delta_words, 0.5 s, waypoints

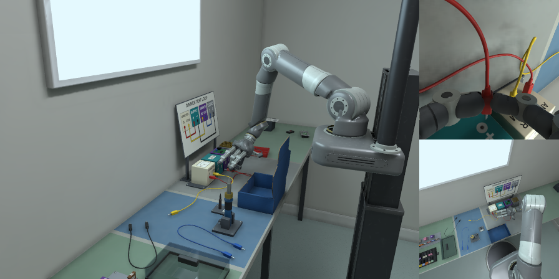R 115 655 1572, -51 71 -49, -27 -67 -70, 5, tips 0 -17 156, 30 94 176, 0 11 160, -30 94 176. Base. Camera 1506, 1 30 95, 100 -2 0

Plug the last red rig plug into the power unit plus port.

R left 13 down 6 away 6 tipnear 1 cw 2 close 5t500514491i500494502m500474481r500494503 B500500500
